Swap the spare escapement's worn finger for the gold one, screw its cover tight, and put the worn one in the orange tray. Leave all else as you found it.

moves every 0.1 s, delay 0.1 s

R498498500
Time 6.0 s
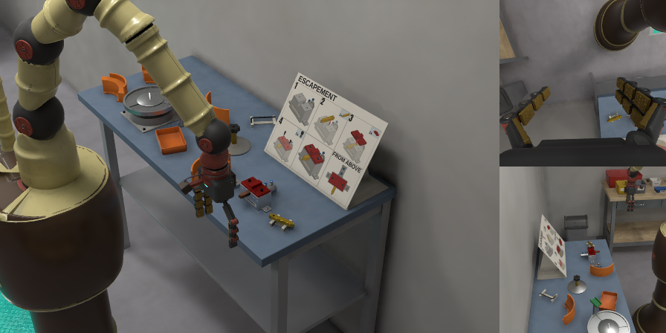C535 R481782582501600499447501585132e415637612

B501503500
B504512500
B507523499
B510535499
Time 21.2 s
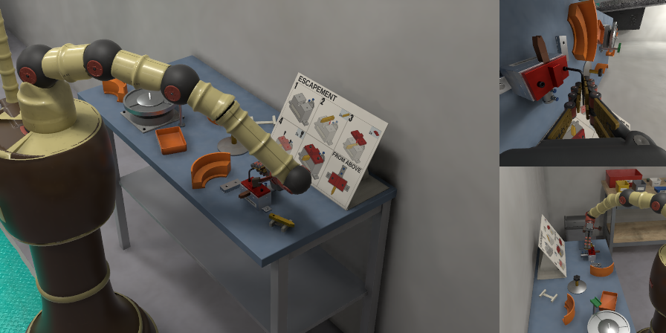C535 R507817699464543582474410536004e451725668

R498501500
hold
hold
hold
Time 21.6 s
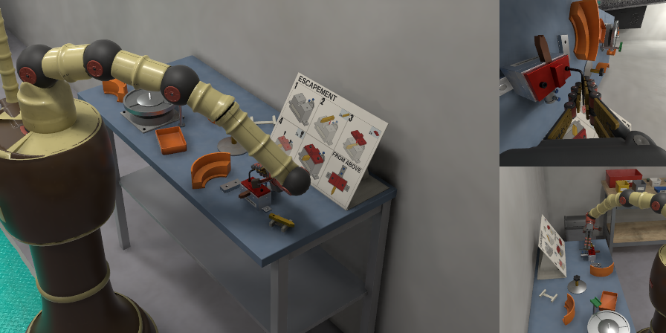C535 R507818699464544582473410536004e451726668

hold
R498498501
R498499501
hold
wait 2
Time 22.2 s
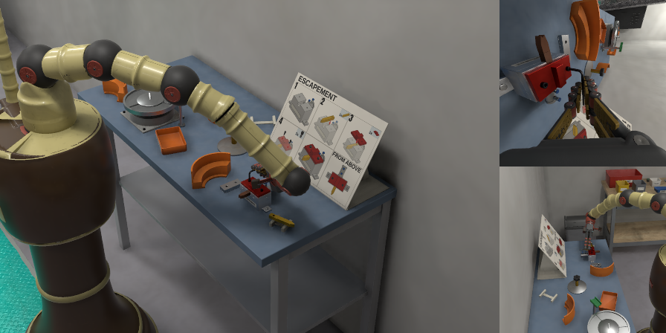C535 R507818699464544582473411536004e451726668

R498499500
R498500500
hold
hold
R498499501
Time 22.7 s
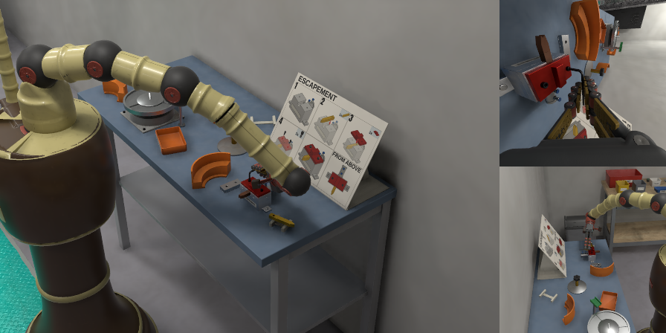C535 R507819699464543582474410536004e451727668

R498498501500500500510
R498498501500500500507
hold
hold
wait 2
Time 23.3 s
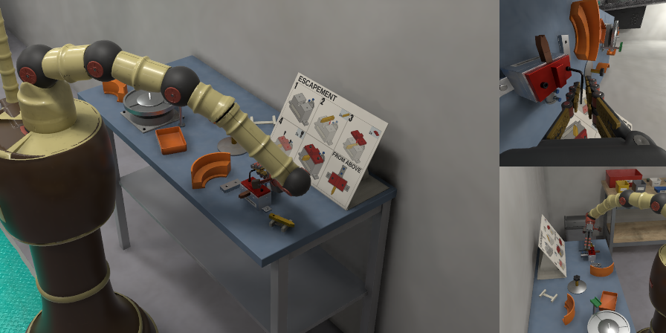C535 R507819699464543582474410536013e451726668

R498498500
R499497497
R501495494
R502493491
R503492489498500500500
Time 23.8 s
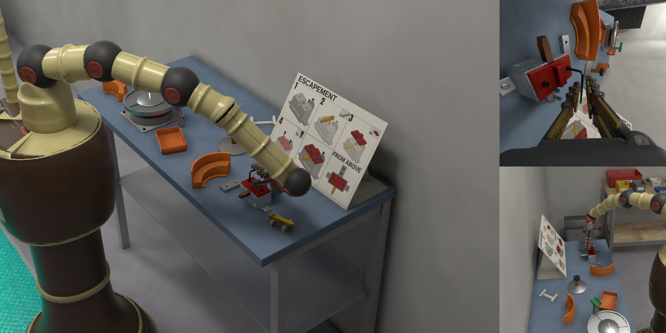C535 R508818697464543582474410536013e451727667

R502493493491502503500
R500495498482504507500
R500495502472507509500
R500495502464509509500
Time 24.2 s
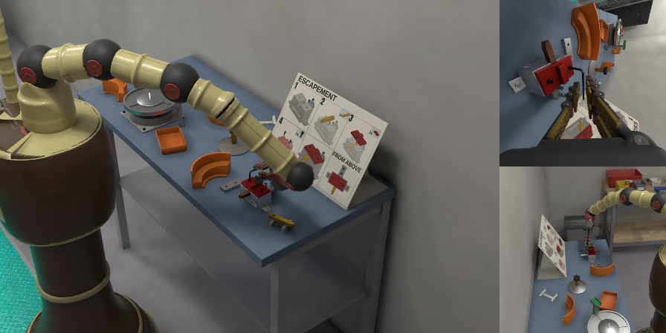C535 R509816695464559572485420558013e451715671

R501494501460511505500
R501494499458512501500
R502494498459514495500
R502495498462514489487
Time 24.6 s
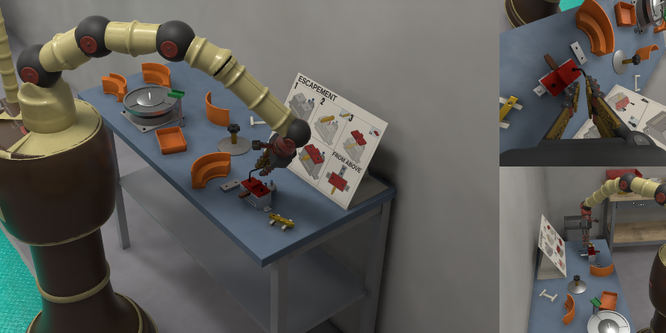C535 R511815695473590534502466594013e446689686

R502497499468513483500
R503500500474511480500
R501506500484507486500
R500511501
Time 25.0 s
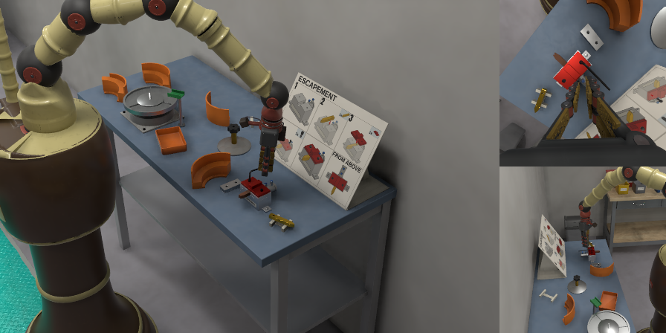C535 R512815695498600502513498599009e437673698

R500510500499500499500
hold
R498499500
hold
